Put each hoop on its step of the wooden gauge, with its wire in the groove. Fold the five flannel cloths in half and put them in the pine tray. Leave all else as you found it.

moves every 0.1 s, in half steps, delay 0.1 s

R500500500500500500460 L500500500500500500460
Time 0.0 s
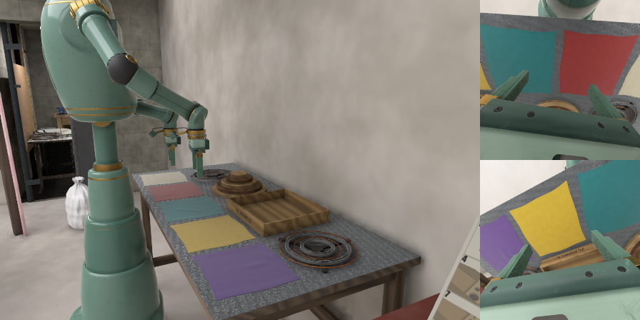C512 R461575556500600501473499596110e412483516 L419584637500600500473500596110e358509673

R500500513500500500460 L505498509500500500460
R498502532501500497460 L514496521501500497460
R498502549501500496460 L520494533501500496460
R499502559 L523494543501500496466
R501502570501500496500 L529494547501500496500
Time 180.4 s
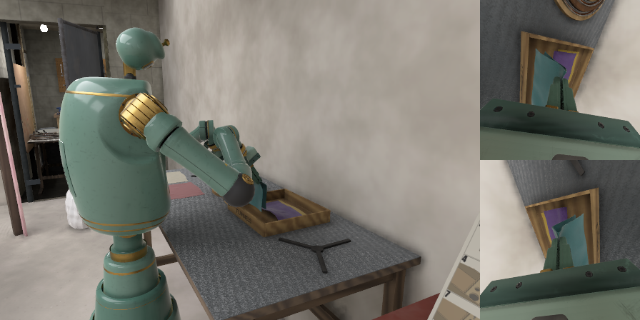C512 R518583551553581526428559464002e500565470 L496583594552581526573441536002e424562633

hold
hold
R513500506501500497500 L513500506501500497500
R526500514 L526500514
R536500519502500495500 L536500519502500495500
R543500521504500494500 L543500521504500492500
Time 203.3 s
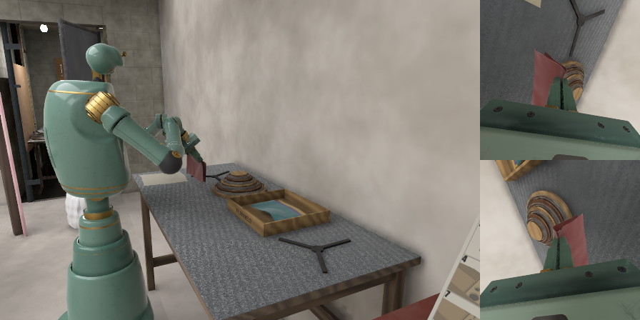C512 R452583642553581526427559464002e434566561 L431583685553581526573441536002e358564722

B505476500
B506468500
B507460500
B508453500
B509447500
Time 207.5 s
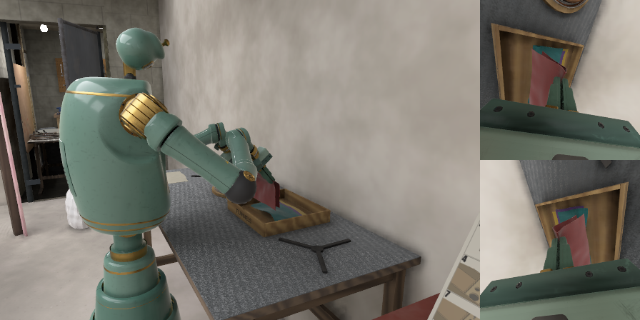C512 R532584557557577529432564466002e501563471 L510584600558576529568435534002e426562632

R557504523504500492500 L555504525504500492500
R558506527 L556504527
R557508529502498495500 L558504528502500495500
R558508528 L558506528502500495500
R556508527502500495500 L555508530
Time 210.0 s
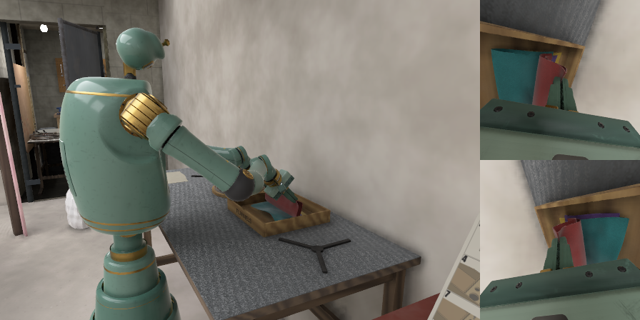C512 R553607567563571532437571468002e500564480 L532607610563571532563429532002e433562625

R475524488 L475524488
R475524488 L475524488
R475522488 L475524488
R475520488e494508483 L475520488
R475520488 L475520488
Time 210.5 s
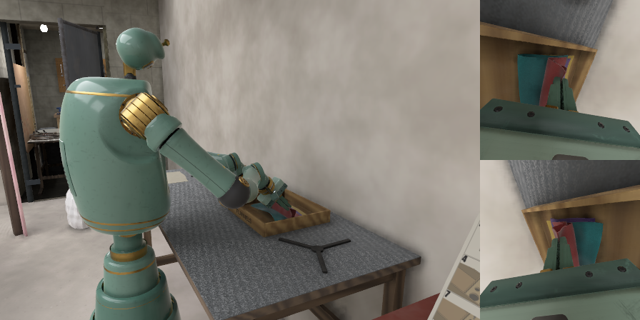C512 R547614564563571532437571468002e496569476 L525614607563571532563429532002e428566625

R476520487 L477518489
R479518488 L477518489
R480514490 L480516490
R480514490 L480514490
R482512491 L482512491
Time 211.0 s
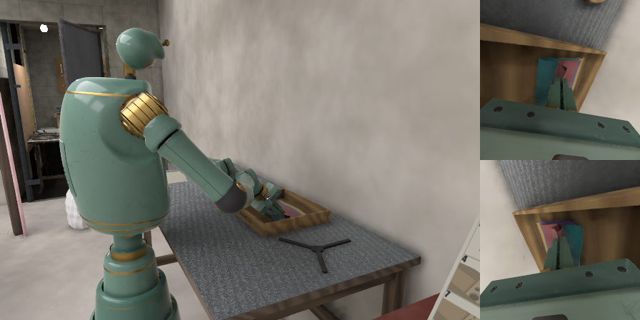C512 R541618561563571532437571468002e494571472 L519618604563571532563429532002e424570625

R485510493 L485510493
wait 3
R500500500
hold
hold
L502500499
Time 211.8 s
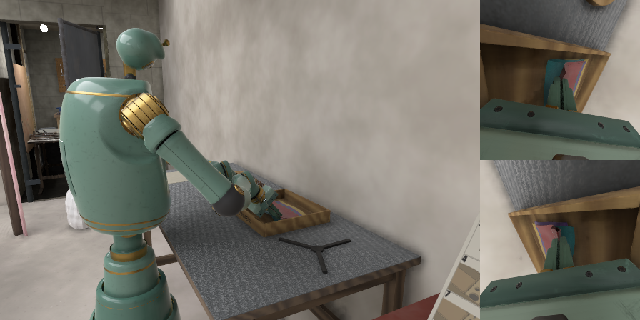C512 R538620560563571532437571468002e493572471 L517620603563571532563429532002e421571625

hold
hold
hold
R497498497 L495498498
R494500496499498498500 L492498496
R492500494 L490500495
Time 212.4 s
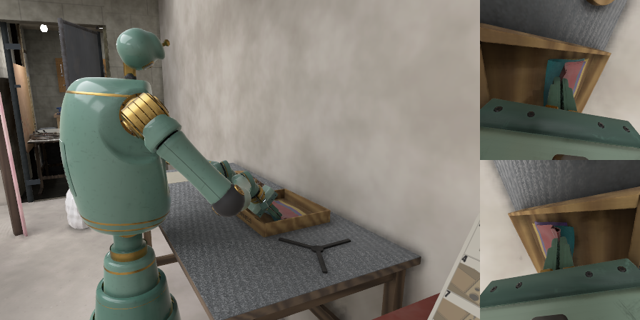C512 R538620559563571532437571468002e493573471 L516620602563571532563429532002e421571625

R492500496500500500514 L490500497500500500514
R495500498500500500500
hold
hold
R497498499 L497500499
R490494497 L490494495
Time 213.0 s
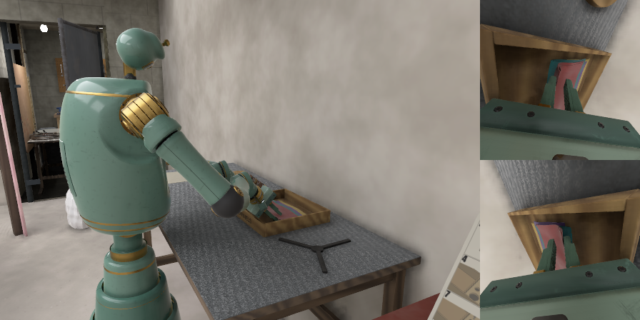C512 R537620558563570532437571468016e492573469 L515620602563571532563429532016e420572625

R483488493 L482488491
R477482489 L477482489e490498508
R475476488 L476476487
R476474485 L476472487
R474472486 L474472486
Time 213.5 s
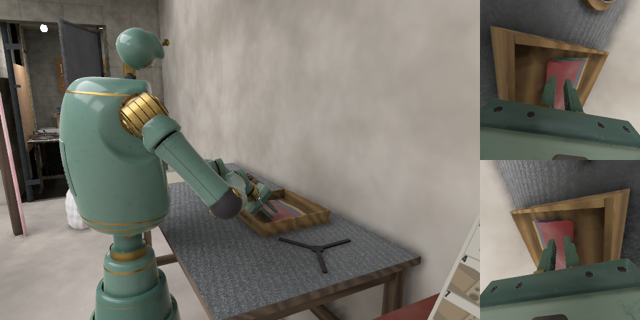C512 R532616556563570532437571468016e491573467 L510616600563571532563429532016e418572626

R475470488 L475472488
R477470489 L477472489
R482474491 L482472491
R487478494 L487478492
R492488496 L492488496
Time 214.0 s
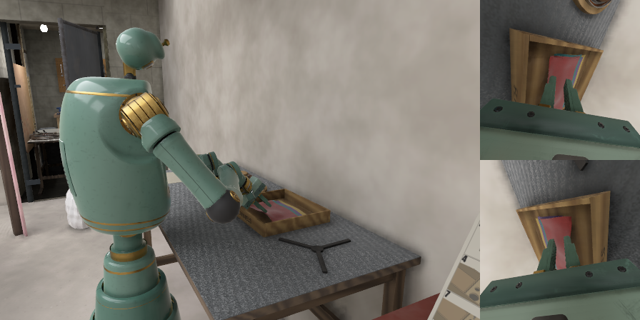C512 R526608553563570532437571468016e489574463 L504608596563571532563429532016e414573627

R497496499
hold
hold
hold
R491498503498500505529 L491498503498500505529
R480496505496502512500 L481496507494502513500
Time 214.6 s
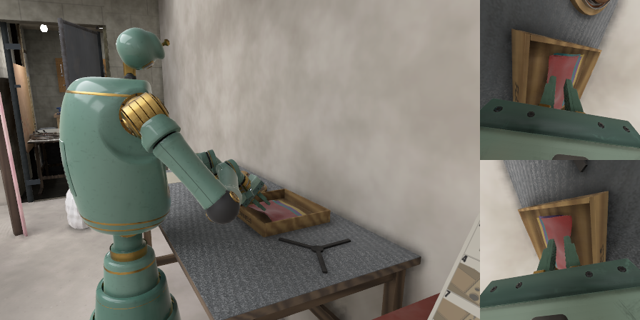C512 R525608553563571532437571467019e489574463 L503607596563571532563430532016e414573627

R473494507493502517500 L475494508493502515500
R467496509492502520500e500504530 L472494510491502518500
R465496510490502520500 L468496511491502522500
R463496509488502521500 L466498512489502523500
R459498510487504524500 L464498512490502525500
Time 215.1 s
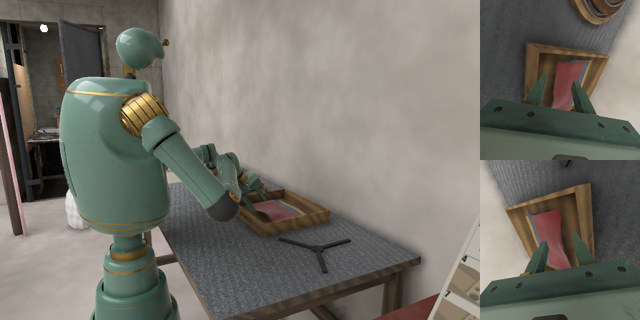C512 R517606555551582526426557464045e488576471 L496606599551583525575444536045e412571631

R457500511488504525500 L460500514488502525500
R457502511488502527500 L460502514488502527500
R455502511488502527500 L460502514488502527500
R455504511486504526500 L458504514488502527500
R457506511488504525500 L458506514488502525500
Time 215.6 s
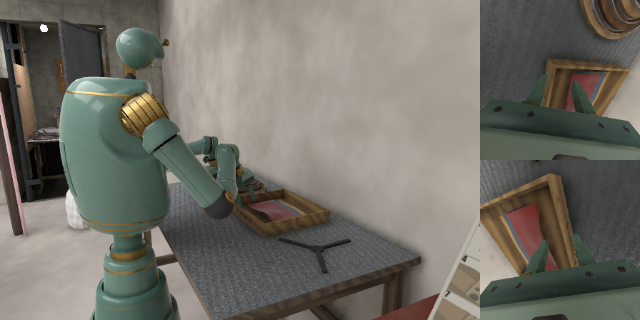C512 R506607557532593516415536461045e485579480 L486607602532593515585464538045e410569635

R457508511488504525500 L460508514488502525500
R458510508490502525500 L463508511488502525500
R463510509491502522500e512488523 L466510512489502523500
R467508507490502520500e525478517 L470510510490502520500
R472508505491502518500e524478513 L474508509493502517500
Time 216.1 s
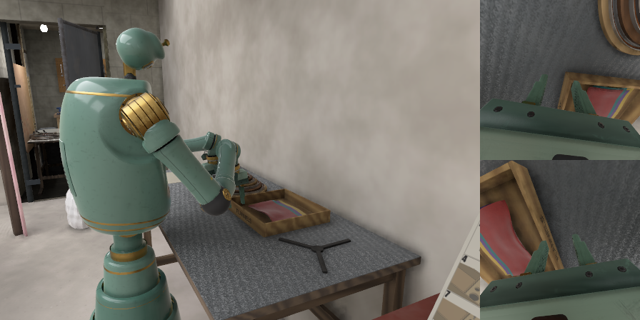C512 R495609560510599506409512461045e483578489 L476609605511599504591488539045e408565640

R476508504493502515500e517484511 L477506506494502515500
R485504501e511492507 L484504503497500510500
R494500500e504496501
hold
hold
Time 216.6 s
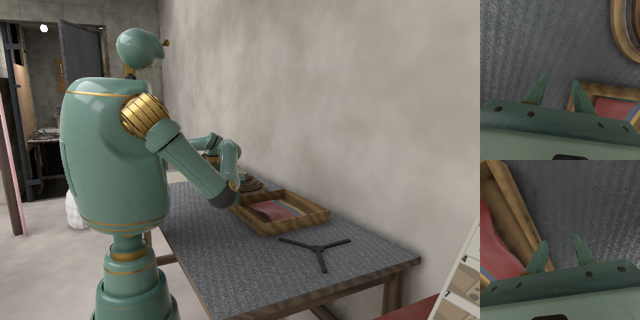C512 R490610561500600500408500461045e487575491 L471610607500600500592500538045e407563641

hold
hold
R502500499
L500500500
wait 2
R500500500
B500503500
B499507500
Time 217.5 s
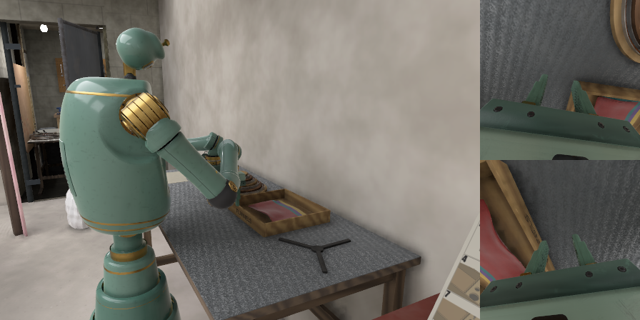C512 R490610561500600500408500461045e487575491 L471610607500600500592500538045e407563641

B498511500
B498515500
B498519500
B497522500
B496525501
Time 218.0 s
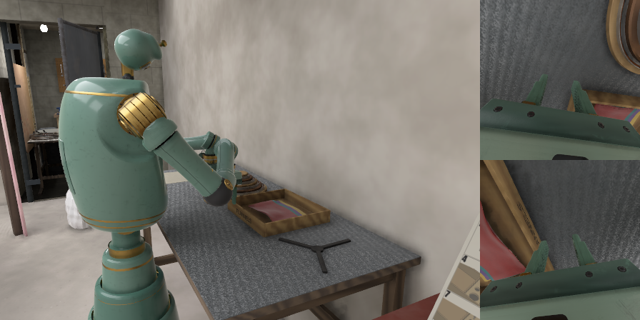C512 R486610569500600500408500461045e482575499 L466610614500600500592500538045e402563649

B496529501
B496532500
B495536500
B494539500
B494541501
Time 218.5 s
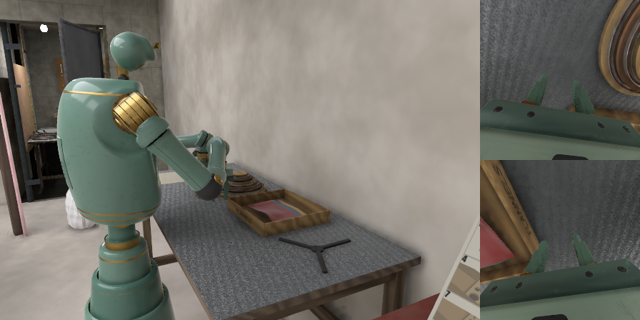C512 R476610584500600500408500461045e472575514 L456610629500600500592500539045e392563664

B494544501
B494546500
B494548500
B493550501
B493552501
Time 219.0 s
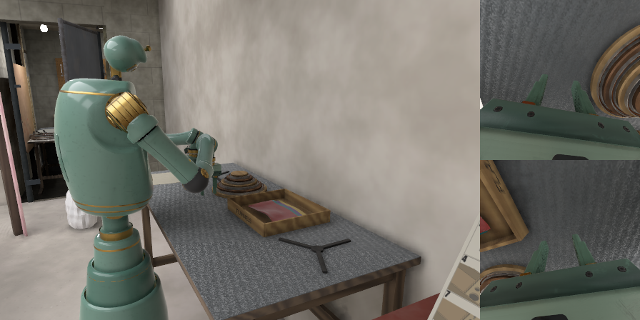C512 R462610605500600500408500461045e458575535 L442610650500600500592500539045e378563685

B493553500
B492555500
B492555501
B492556501
B492556500
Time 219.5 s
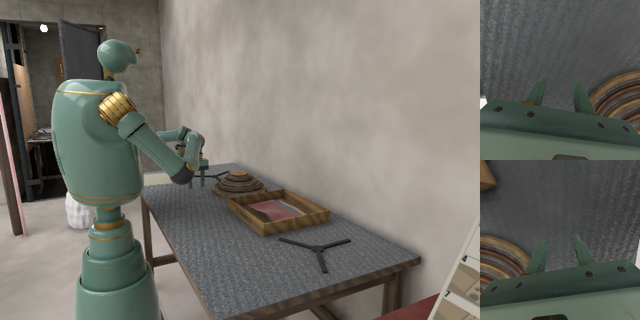C512 R447610627500600500408500461045e445575554 L427610672500600500592500539045e365563704

B492558500
B493557501
B493556501
B492556501
B492554501
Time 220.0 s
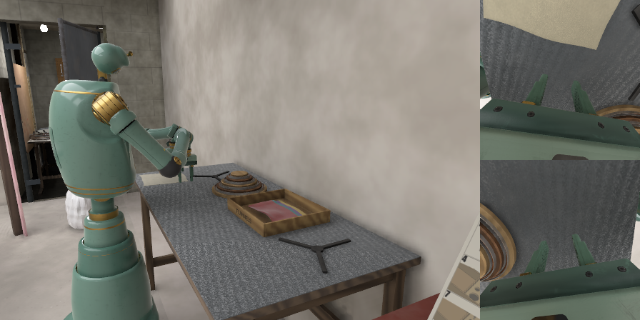C512 R430610652500600500408500461045e429575580 L410610698500600500592500539045e348563729

B493553500
B493553500
B493551501
B493548501
B493547500
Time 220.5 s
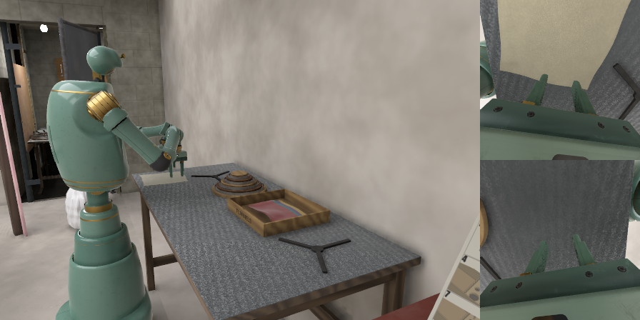C512 R413610678500600500408500460045e410575608 L393610723500600500592500539045e329563757

B494544500
B495542501
B495538501
B495535500
B495533500
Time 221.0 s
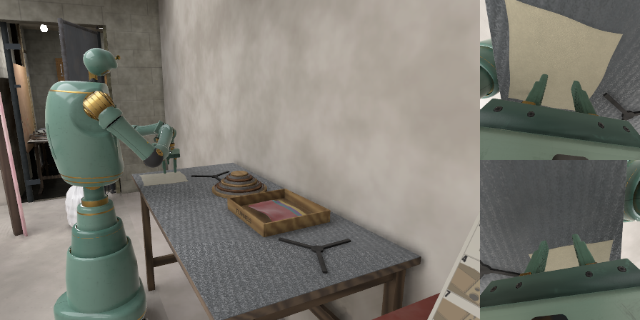C512 R400610696500600500408500460045e398575626 L381610741500600500592500540045e316563775

B496530500
B497527500
B497522500
B497519500
B498515501
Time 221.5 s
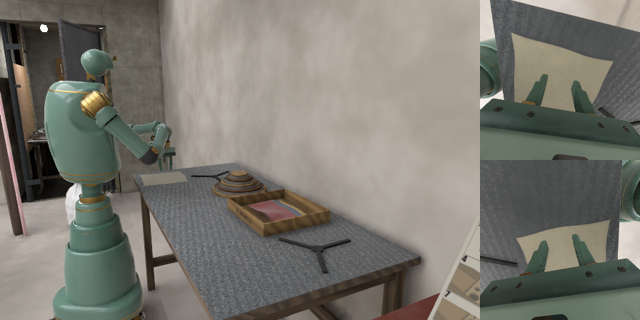C512 R393610706500600500408500460045e391575636 L374610752500600500592500540045e310563785

B498511501
L502500499 B499508500
hold
hold
hold
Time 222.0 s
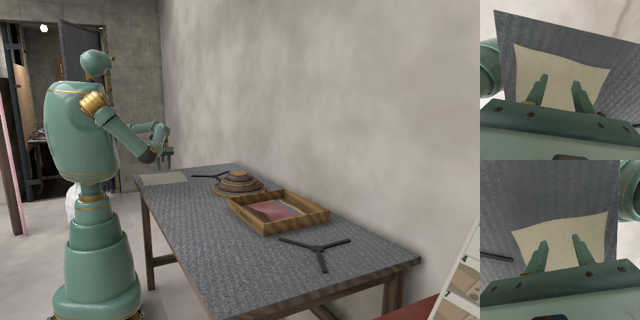C512 R391610710500600500408500460045e388575640 L371610756500600500592500540045e307563789

hold
hold
R501508502 L503510501
R503518503 L504520501
R504526505 L505526502
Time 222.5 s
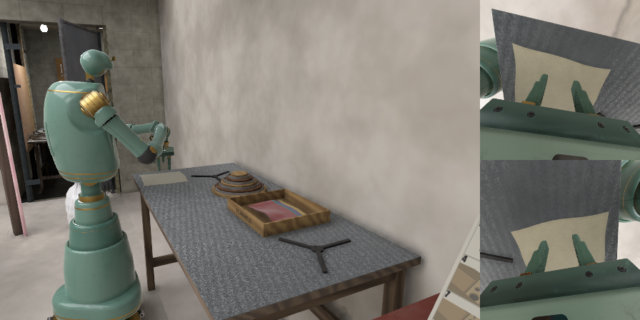C512 R391612710500600500408500460045e388575640 L371612756500600500592500540045e307563789

R502530506500502500500 L507530502500502500500
R503534503 L507534502
R503536503 L505536502
R503538503 L503538501
R501536502 L503538501
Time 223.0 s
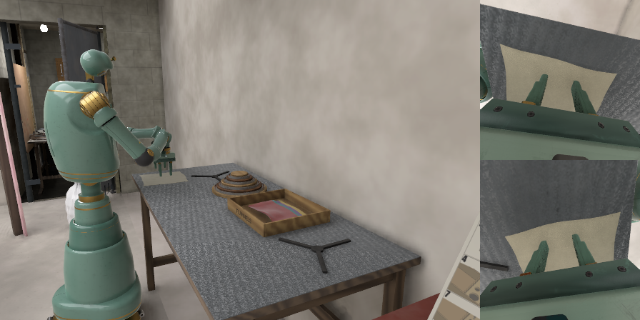C512 R392621712500600500408500461045e384578641 L373621756500600500592500539045e306567785

R500534500 L502536499500502500500
R500532500 L502532499
R500528500500502500500 L500528500
R500522500 L498522501
R500512500 L498512501
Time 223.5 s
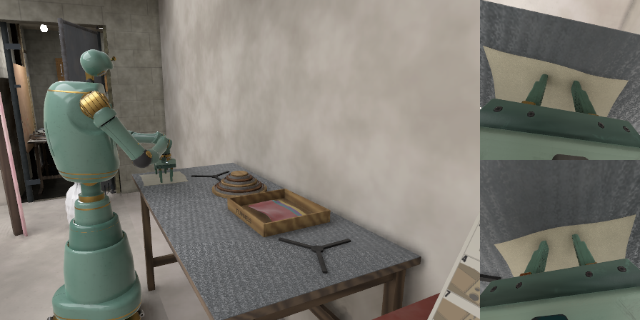C512 R392629712500600500408500462045e382579640 L373630756500600500593500538045e306571782

L500504500
hold
hold
R500506500500500500490 L500504500500500500490
R500506500500500500490 L500504500500500500490
hold
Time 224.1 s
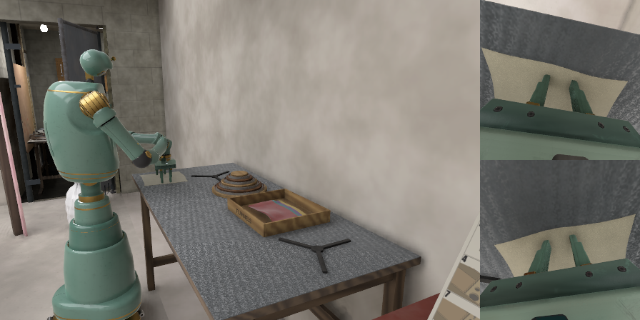C512 R392629712500600500408500462036e382579640 L374630756500600500593500538036e306571782

hold
R500506500500500500491 L500504500498500501492
hold
hold
hold
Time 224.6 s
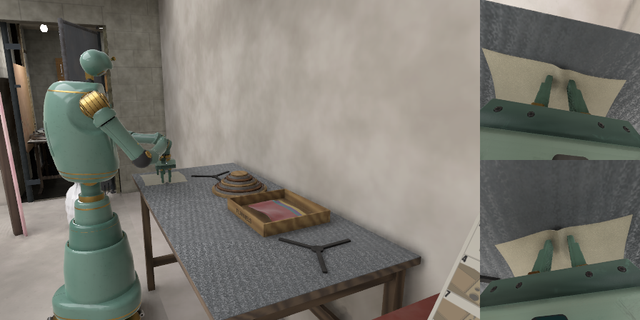C512 R392629712500600500408500462028e382579641 L374630756500600500593500538028e306571782

R502506499500500500492 L498504501500500500492
hold
hold
hold
R501506497500500500492 L498504501501500502492
hold
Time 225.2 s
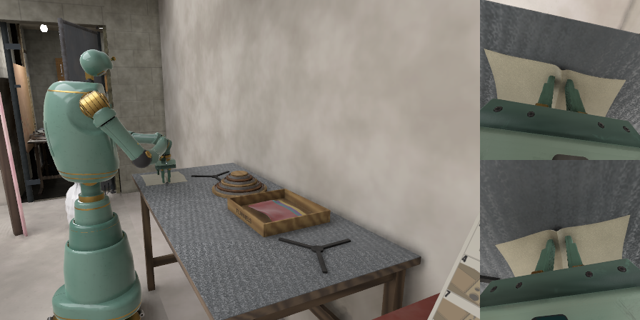C512 R392629712500600500408500462021e382579641 L374630756500600500593500538021e305571782

hold
hold
R502506499500500500494 L500504500500498500494
hold
R502506499500500500503 L500504500500500500503
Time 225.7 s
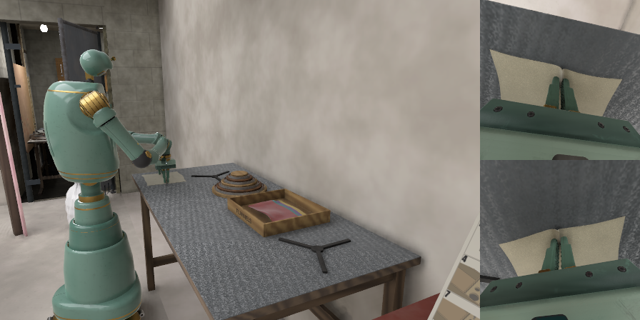C512 R392629712500600500408500462006e382579640 L373630756500600500592500539005e306571782

hold
R502506499500500500495 L498504501498500501495
hold
hold
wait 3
R499494498 L500494500
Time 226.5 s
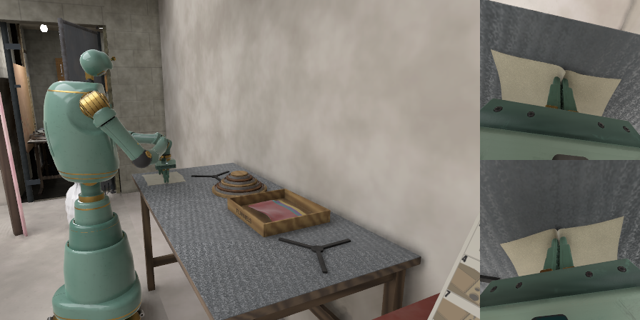C512 R392629712500600500408500461002e382579640 L373630756500600500592500538002e305571782

R500484500499500498500 L501482502502500499500
R503472501501500497500 L501472502501500497500
R502466499501500497500 L500466500
R502462499501500497500e501498502 L500464500501500497500e500492506
R503462501501498496500 L502462499501498497500
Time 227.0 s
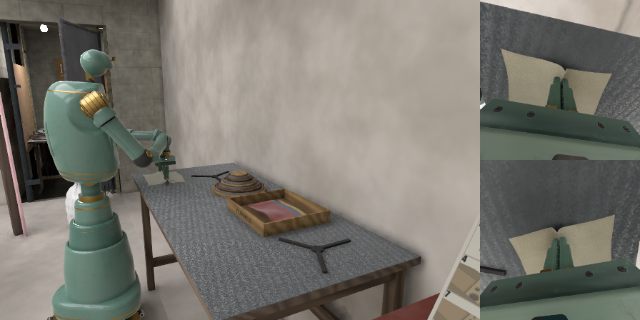C512 R393624712502600501408502461002e383579640 L374624756502600500592498538002e305569784

R503460501502498493500 L503458501502498495500
R504456501503500490500 L504456501504500492500
R508452499504500488500 L506454498506500487500
R511450496506498485500 L508452497507498485500
R513450495507498483500 L511450494507498485500
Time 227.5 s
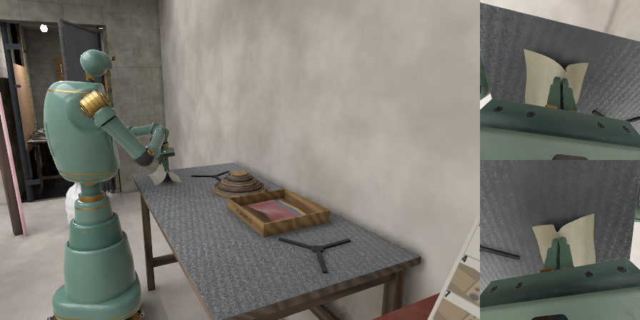C512 R394610712512599505409513461002e386577640 L375611756512599505591488539002e305565788

R515450495507500483500 L514448493507500485500
R518450492507500483500e530480488 L518450492507500483500
R520452491507498483500e539472484 L518452492509498482500
R522456490507498483500e534476482 L519456489509498482500
R524460490507498485500 L521460486509498482500
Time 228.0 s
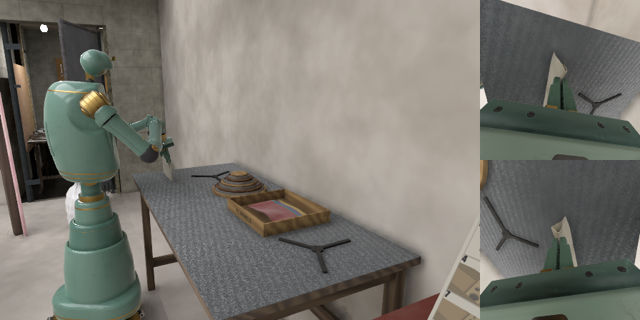C512 R399597710528595512413530461002e393571636 L379598754527596512587471539002e308562789

R528466488507498485500 L523464486509498482500
R531468487509496482500 L526466485507496483500
R533470484509496482500 L530468483507496483500
R535472484507498483500 L532472483509498484500e527510480
R537474483507498485500 L531474481509498484500
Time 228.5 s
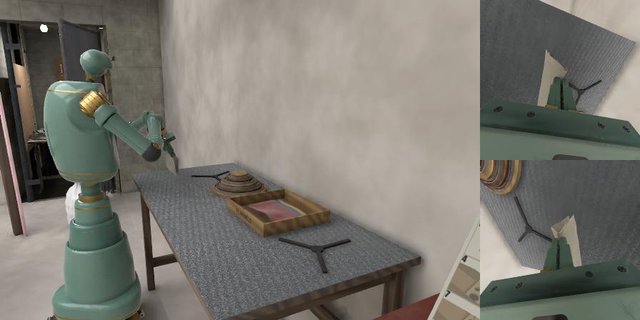C512 R407589706541589520420546462002e397569630 L387589750541589520581455538002e314563786

R537476483507498485500 L533476480507496485500
R537480483506498487500 L533480480506498487500
R535482484506498487500 L530482483506498487500
R531486485504498488500 L526486485504498488500
R525490487503498490500 L522488484505498490500
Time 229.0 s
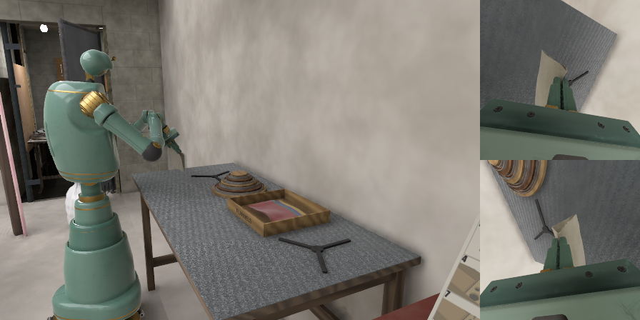C512 R416584702550583525426556463002e399568624 L394584745550583525574444537002e320564782

R514494493502498495500 L514494491
hold
hold
L498498501
hold
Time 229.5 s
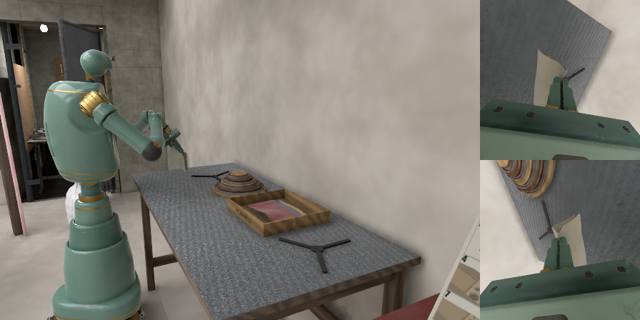C512 R419583701552581527428559463002e400567620 L397583744552581527572441537002e323564780

R500500500
hold
hold
hold
hold
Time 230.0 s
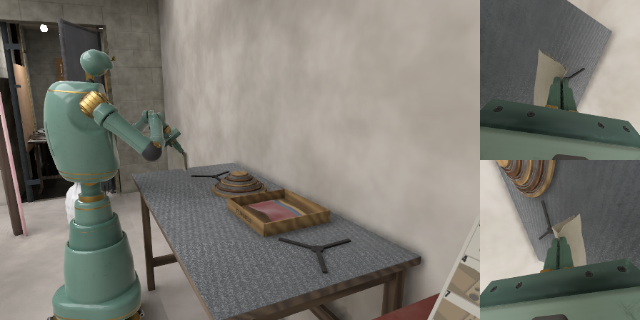C512 R419583701552581527428559463002e400567620 L397583744552581527572441537002e323564780

B500497500
B501491500
B502485500
B503480500
B503475500
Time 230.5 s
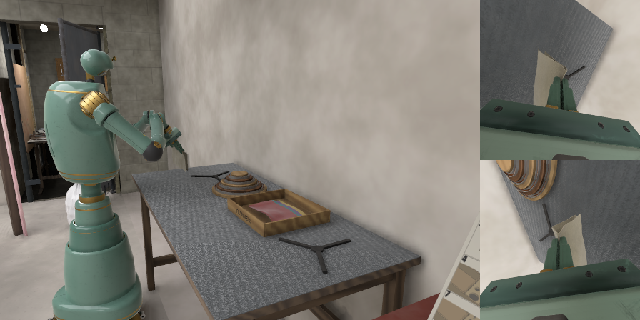C512 R422583696552581527428559463002e403567615 L400583739552581527572441537002e326564775

B504470500
B505465500
B506460499
B506455499
B506450500
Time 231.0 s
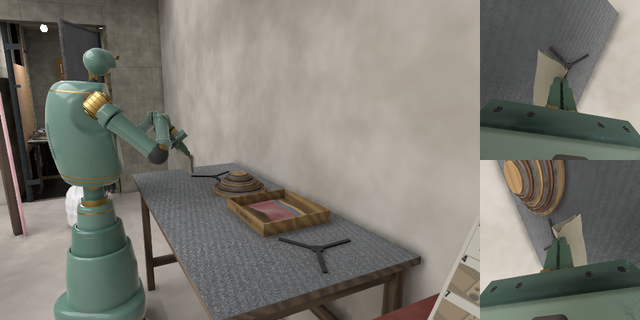C512 R433583680552581526428559463002e414567599 L411583723552581527572441537002e337564759

B507447500
B508444500
B508441500
B508437500
B508437499
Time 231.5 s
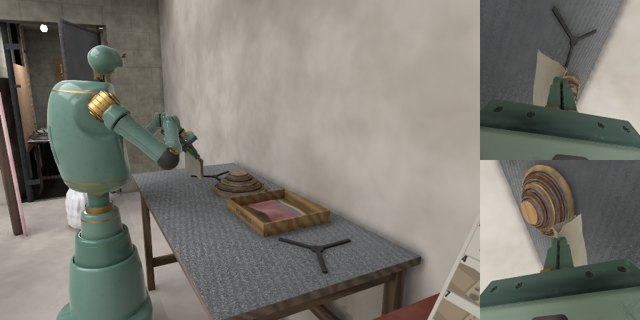C512 R450583654552581526428559463002e431567573 L428583697552581527572441537002e354564733

B508435499
B509433500
B510430500
B509430499
B509430499
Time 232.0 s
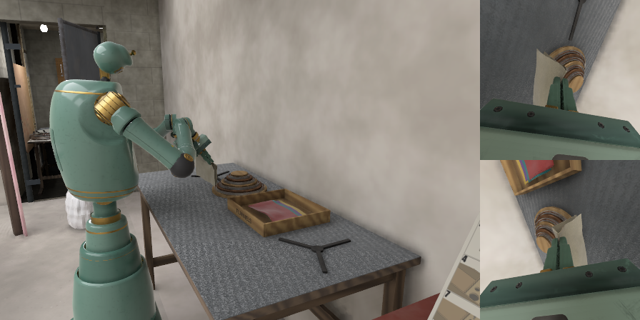C512 R468583627552581526428559463002e447567550 L446583670552581527572441537002e370564709

B509431500
B509434500
B509434499
L498500501 B509435499
B508438500
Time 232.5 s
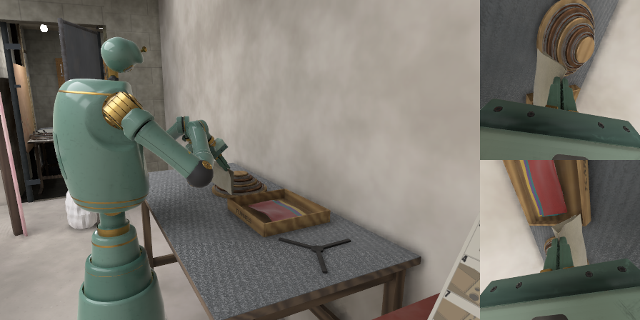C512 R490583594552581526428559463002e471567513 L469583637552581526572441536002e395564673

B508440500
B507444500
B507447500
B506452499
B506456499
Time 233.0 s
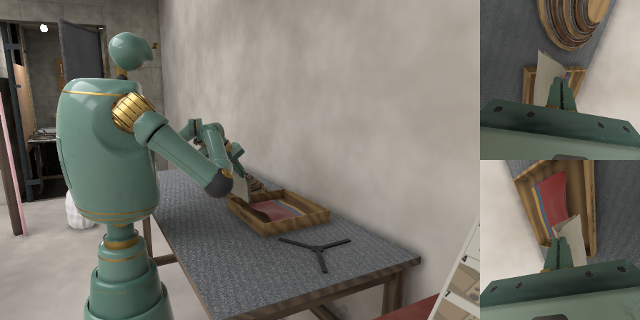C512 R507583569552581526428559463002e487567488 L485583612552581526573441536002e411564648

B505461500
B505464500
B504470500
B503475500
B503480500
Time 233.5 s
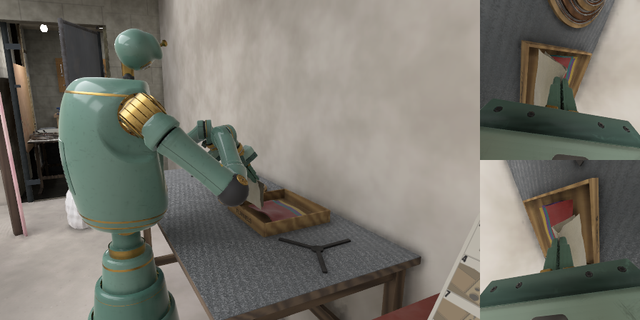C512 R516583555552581526428559463002e496567476 L494583598552581527573441536002e420564636

B502486500
B501492500
hold
hold
hold
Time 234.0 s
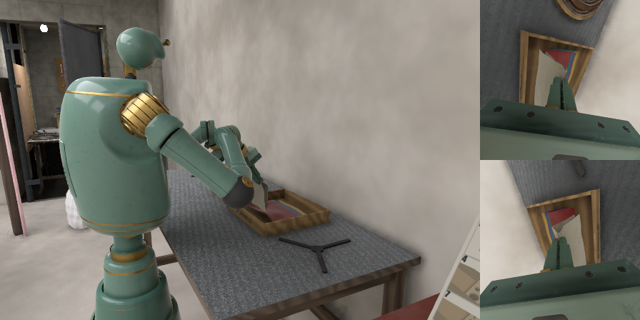C512 R519583551553581526428559463002e499567470 L497583594552581526572441536002e423564630

hold
hold
hold
hold
hold
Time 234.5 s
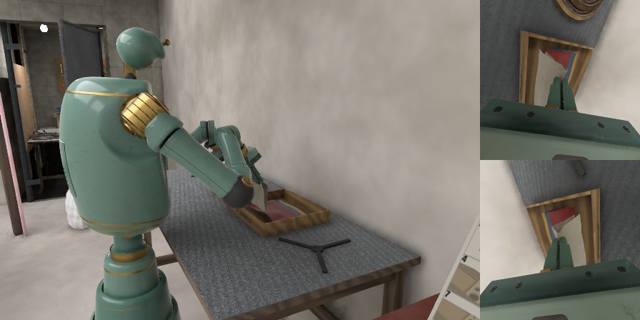C512 R519583551552581526428559463002e499567470 L497583594552581526572441536002e423564630

hold
hold
hold
R512500504501500497500 L512500504501500497500
R524502509502500495500 L525502510502500495500
R532502514504502492500 L532502514504502492500
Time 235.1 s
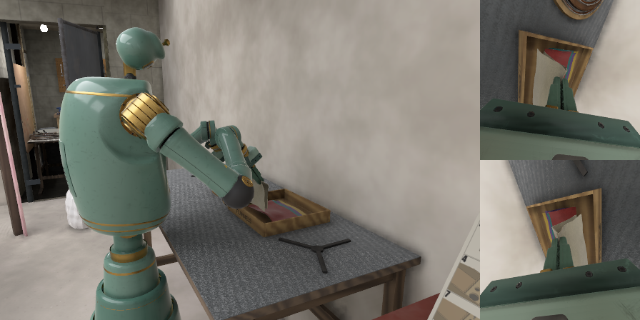C512 R521583552554580527429560464002e500566470 L500583595553580527572440536002e424564630

R537502517504502492500 L537502517504502492500
R540502518506502492500 L540502518504502492500
R544504518506500492500 L544502518503502490500
R547504520506500492500 L550504521503502490500
R550504521504500492500 L550504523504500492500
